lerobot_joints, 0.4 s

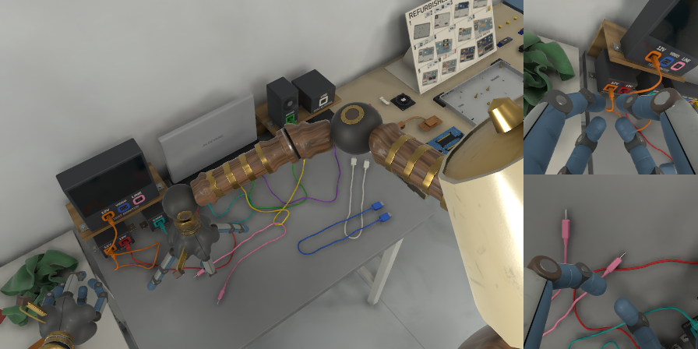R joints 0 86 -108 73 -89 72 -105, 676 172 70, 0 0 -100, 100 0 0, 21, tips 0 -20 163, 145 0 159, 0 20 162, -146 0 158. L joints 84 85 -119 103 24 2 -139, 746 457 149, 81 -40 -44, 30 -37 88, 25, tips 0 23 179, 22 0 179, 0 -22 179, -22 0 179. Torso joints 351. Base. Camera 87 302 1184, 52 -31 -80, -56 -83 -5
{"right_j1.pos": -0.4, "right_j2.pos": 85.9, "right_j3.pos": -107.7, "right_j4.pos": 73.5, "right_j5.pos": -89.3, "right_j6.pos": 71.7, "right_j7.pos": -105.5, "right_grip.pos": 11, "right_thumb_x.pos": 0.0, "right_thumb_y.pos": -20.3, "right_thumb_z.pos": 162.8, "right_index_x.pos": 144.7, "right_index_y.pos": 0.0, "right_index_z.pos": 158.7, "right_middle_x.pos": 0.0, "right_middle_y.pos": 19.8, "right_middle_z.pos": 162.4, "right_ring_x.pos": -145.7, "right_ring_y.pos": 0.1, "right_ring_z.pos": 157.5, "left_j1.pos": 83.6, "left_j2.pos": 85.2, "left_j3.pos": -119.2, "left_j4.pos": 103.4, "left_j5.pos": 24.0, "left_j6.pos": 2.2, "left_j7.pos": -139.1, "left_grip.pos": 13, "left_thumb_x.pos": 0.0, "left_thumb_y.pos": 22.6, "left_thumb_z.pos": 179.0, "left_index_x.pos": 21.8, "left_index_y.pos": -0.2, "left_index_z.pos": 178.6, "left_middle_x.pos": 0.3, "left_middle_y.pos": -21.7, "left_middle_z.pos": 178.7, "left_ring_x.pos": -22.0, "left_ring_y.pos": -0.1, "left_ring_z.pos": 178.5, "t1.pos": 351.2, "forward.pos": 0.0, "left.pos": 0.0, "turn_left.pos": 0.0}

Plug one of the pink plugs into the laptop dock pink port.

{"right_j1.pos": -3.0, "right_j2.pos": 82.6, "right_j3.pos": -109.0, "right_j4.pos": 68.9, "right_j5.pos": -90.4, "right_j6.pos": 69.6, "right_j7.pos": -109.8, "right_grip.pos": 11, "right_thumb_x.pos": 0.0, "right_thumb_y.pos": -20.5, "right_thumb_z.pos": 162.9, "right_index_x.pos": 148.1, "right_index_y.pos": 0.0, "right_index_z.pos": 155.3, "right_middle_x.pos": 0.0, "right_middle_y.pos": 20.1, "right_middle_z.pos": 162.5, "right_ring_x.pos": -146.0, "right_ring_y.pos": 0.1, "right_ring_z.pos": 157.3, "left_j1.pos": 83.6, "left_j2.pos": 85.2, "left_j3.pos": -119.2, "left_j4.pos": 103.4, "left_j5.pos": 24.0, "left_j6.pos": 2.2, "left_j7.pos": -139.1, "left_grip.pos": 13, "left_thumb_x.pos": 0.0, "left_thumb_y.pos": 22.2, "left_thumb_z.pos": 178.1, "left_index_x.pos": 22.1, "left_index_y.pos": -0.3, "left_index_z.pos": 178.8, "left_middle_x.pos": 0.3, "left_middle_y.pos": -22.0, "left_middle_z.pos": 178.9, "left_ring_x.pos": -22.3, "left_ring_y.pos": -0.2, "left_ring_z.pos": 178.7, "t1.pos": 351.2, "forward.pos": 0.0, "left.pos": 0.1, "turn_left.pos": 0.0}
